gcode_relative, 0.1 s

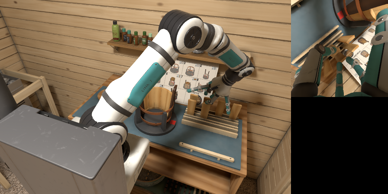R 593 -265 205, 17 41 -90, 98 0 19, 39, tips 0 -27 147, 113 -37 129, 16 22 146, -16 22 146, -113 -36 129. Base. Camera -260 -273 819, 73 31 -61, 38 -92 -1

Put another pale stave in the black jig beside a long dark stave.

G91 G1 X0.5 Y0.3 Z-3.7 A0.0 B0.0 C0.0 S39.0
M100 (thumb) 0.0 1.0 0.0
